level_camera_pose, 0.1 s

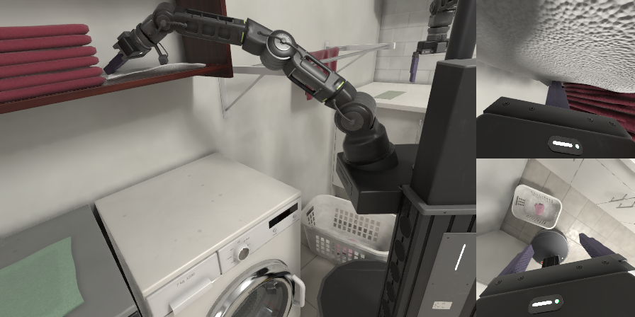R 777 234 1103, 0 100 0, 99 0 -11, 110. L -426 51 867, -87 47 17, -19 0 -98, 0. Camera 1377, -4 43 90, 99 10 0
R694558526500600500599500489110 L393513467413547517481500402000

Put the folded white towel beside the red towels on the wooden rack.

L393513467413547517481500402007
